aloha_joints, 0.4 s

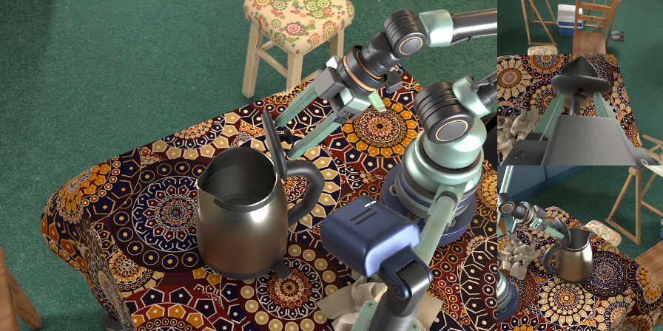R joints -40 -56 147 51 -7, 220 183 1078, 48 40 -78, 70 -71 7, 50. Camera -9 736 1844, 27 -51 -82, -88 -48 0
[-0.694, -0.982, 2.561, 0.894, -0.115, 0.63]

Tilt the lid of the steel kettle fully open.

[-0.694, -1.028, 2.507, 1.002, -0.114, 0.63]
